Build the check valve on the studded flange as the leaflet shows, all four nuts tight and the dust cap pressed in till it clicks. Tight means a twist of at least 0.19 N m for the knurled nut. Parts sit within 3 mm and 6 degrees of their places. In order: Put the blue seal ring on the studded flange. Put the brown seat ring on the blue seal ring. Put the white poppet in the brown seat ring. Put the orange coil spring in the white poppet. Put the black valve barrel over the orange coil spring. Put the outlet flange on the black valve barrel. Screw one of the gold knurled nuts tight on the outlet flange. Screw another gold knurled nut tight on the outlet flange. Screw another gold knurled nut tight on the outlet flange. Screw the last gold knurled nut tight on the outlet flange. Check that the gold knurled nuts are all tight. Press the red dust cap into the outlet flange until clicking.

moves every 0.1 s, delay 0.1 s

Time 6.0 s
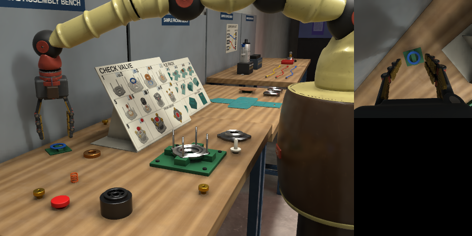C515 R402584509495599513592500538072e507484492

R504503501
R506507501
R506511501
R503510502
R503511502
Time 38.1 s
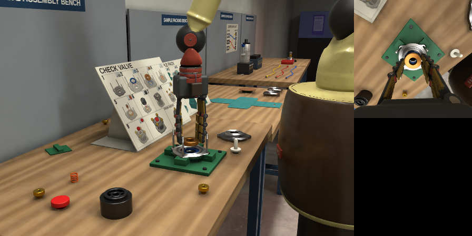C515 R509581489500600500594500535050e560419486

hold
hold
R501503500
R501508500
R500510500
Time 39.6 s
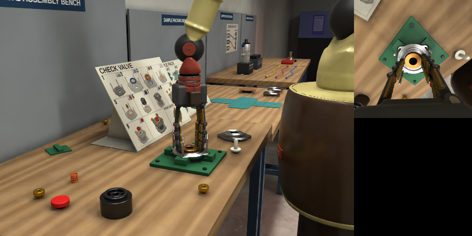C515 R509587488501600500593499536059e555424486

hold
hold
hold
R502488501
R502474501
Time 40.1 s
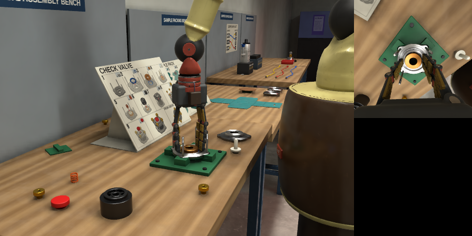C515 R509586488501600500593499536060e556423486

R501461501
R503456501501500501500
R508462501506500503500
R513472501512499505500
R518486501516499507500
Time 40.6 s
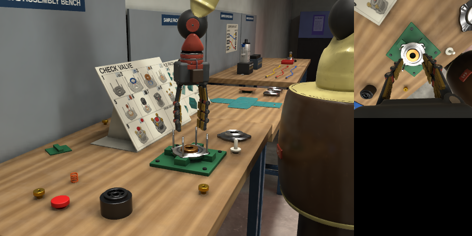C515 R511569489497600506593501536060e572411482

R520494501518500509500
R524498501520500510500
R530499501520499510485
R543502501516499508500
R556506501513499505482
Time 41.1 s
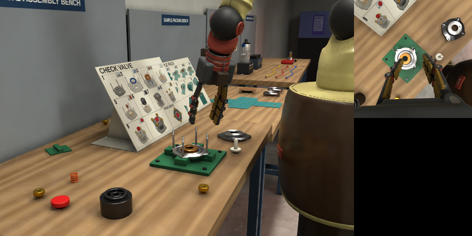C515 R526567489480590539592504538060e593415476

R556509500515499505500
R550510500518499505500
R539512500519500506500
R530514501519501506500e480525465
R520516501514500504500e473524460
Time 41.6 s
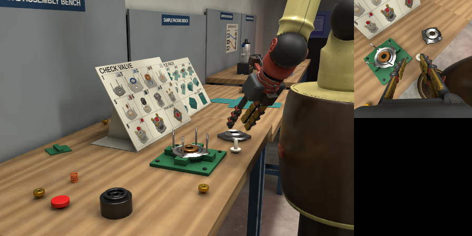C515 R550572489471570565592502540042e597426466

R512517501508500502500e475519466
R506512502503500500500e484512480
hold
hold
hold
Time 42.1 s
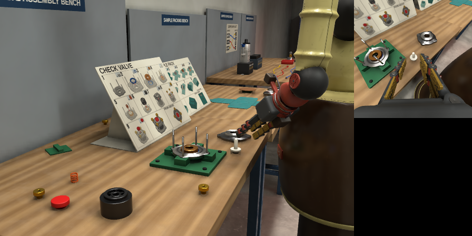C515 R552577490469564570592500540042e591431457

hold
hold
hold
R499503506e492503497
R497508511e484507495
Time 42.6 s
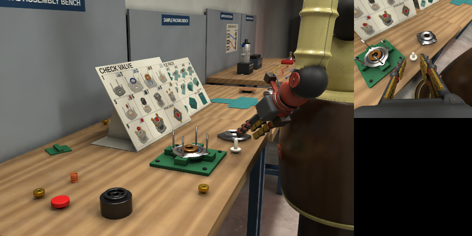C515 R552578490469565570592500540042e590431457

R495511514e483509497
R495511514500500501500e483510498
R496510515e482509498
R496509514e483509500
R496510514e483510501
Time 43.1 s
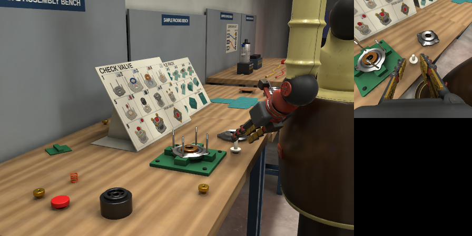C515 R549584497470564570592500540042e580436456

R496510514e482511501
R496509514e483510502
R496508512e484510503
R498505508e489507501
hold
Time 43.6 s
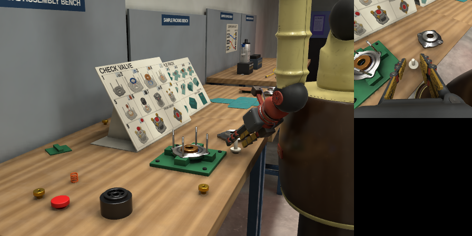C515 R547589503470564570592500540042e572441457

hold
R501498500500500500460
R501499501500500500460
R501499501500500500460
hold
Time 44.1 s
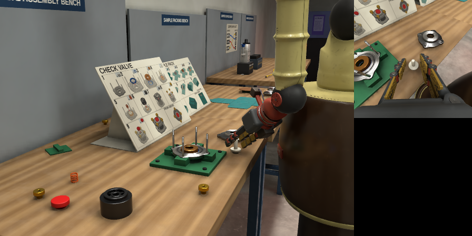C515 R547589503469564570592500540042e572441457

hold
R501499501500500500464
hold
hold
hold
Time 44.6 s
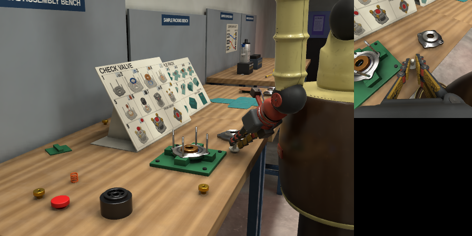C515 R547589503470564570592500540012e572441457

hold
hold
hold
R501488500500499499500
R500475500501498498500
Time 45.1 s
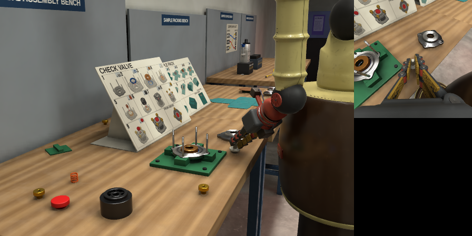C515 R547588503469564570591499540011e573439457

R497463499501496498500
R492456498500493497500
R480455493498488498500
R468459488496483500500
R460468485497478501500
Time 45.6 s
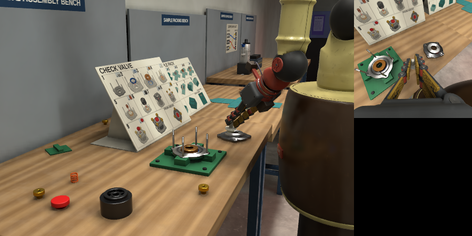C515 R539568499460568561583498556011e586419467

R456476483498474501500
R455484482499473503500
R456489482499474504500
R462498484501476505500
R469507487502479505500
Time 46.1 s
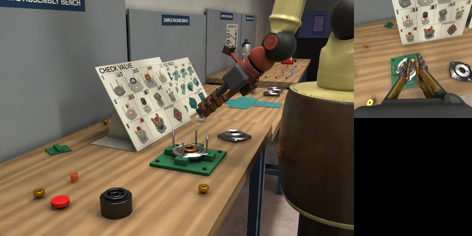C515 R514562490433566534547501588011e595417475

R482519491502486503500
R494527497502493501500
R501527500501498500500
R502522501
R503512501e487510497
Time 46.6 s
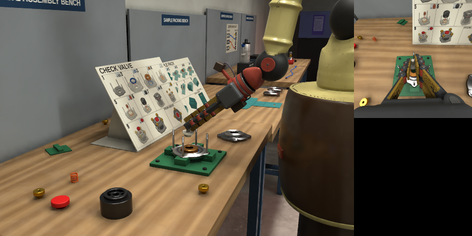C515 R510573488429564530538500592011e587428474

Re492504498
hold
hold
hold
R501505501
R502511501500500499500
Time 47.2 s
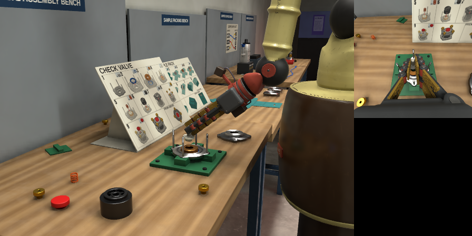C515 R511574488429564530538500592011e585430474

R502513501
R502511501
R502509501
R502508501
hold
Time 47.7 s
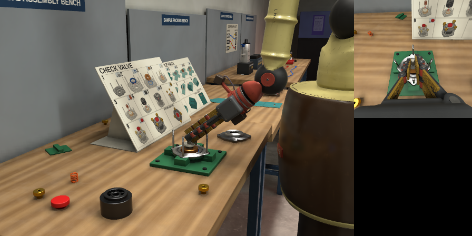C515 R512581488430565530538499592011e581435473

R500501501
hold
hold
R501500501500500500513
hold
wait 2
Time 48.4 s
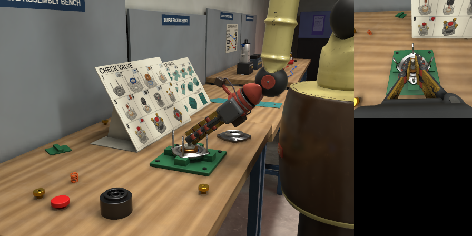C515 R511582488430565530538499592013e581435473

R501500501
hold
hold
hold
hold
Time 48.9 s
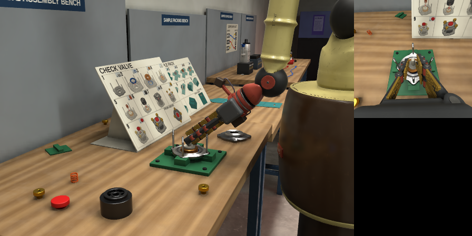C515 R511582488430564530538499592024e581435473

hold
R501489501
R501477501
R501464501
R499460500500501500500
R483468493503504498500
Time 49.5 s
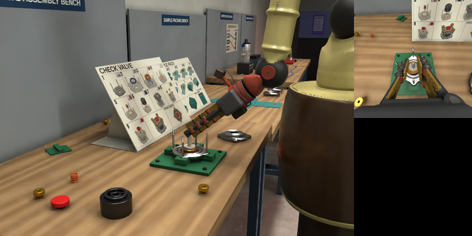C515 R512572488430565530538499592024e588425475

R466481484507507495500
R454493476510508494500
R451499474510508494506
R451502474507506496500
R451502474503504499514
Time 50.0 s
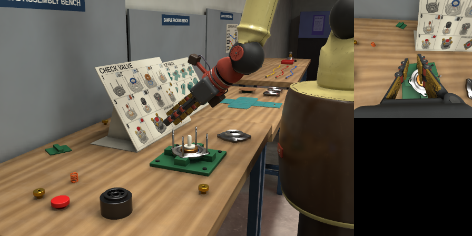C515 R488566476441565547549482585024e568425461

R451503475499502501500
R449504474497501503519
R448507474494500502500
R448510473491499499500
R449512474489499495500
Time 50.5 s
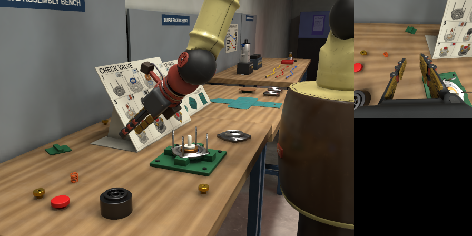C515 R464570464442567546552487585044e552434453

R450514474487499492500
R455516477486499491500
R463517481486499492500
R476517488490500494500
R487515493493500497500
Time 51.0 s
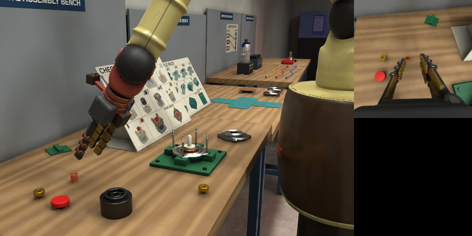C515 R441580451453583530551497586044e535441453

R496510498
hold
hold
hold
hold
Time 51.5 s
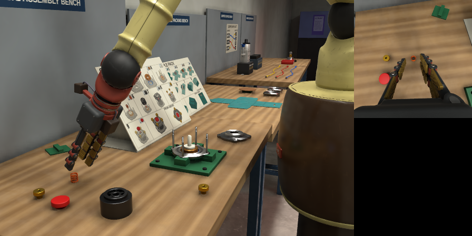C515 R438583450454585527551500586044e533443453

hold
R498505503
R495510505
R494514506
R493513506500500500500
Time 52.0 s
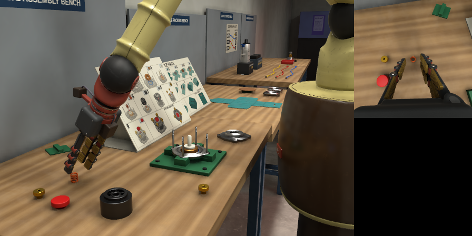C515 R436588451454585527551500586044e531447454

R495513506
R496511505
R498506503
R500501502
hold
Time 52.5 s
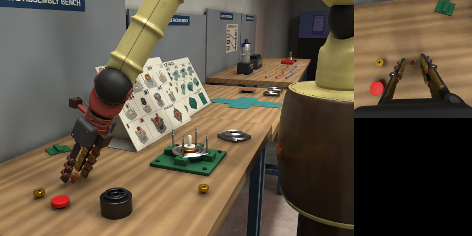C515 R434593453455585527551500586044e528451454

R502498501500500500468
hold
R501498501
hold
hold
hold
